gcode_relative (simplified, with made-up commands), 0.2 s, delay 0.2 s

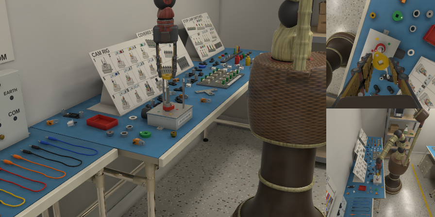R 442 370 215, -1 0 -100, 93 37 -1, 38. Base. Camera -186 1684 615, 41 -84 -35, -90 -43 -2

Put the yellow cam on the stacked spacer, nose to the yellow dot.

G91 G1 X-0.7 Y2.7 Z-17.5 A0.0 B0.0 C0.0 S29.2
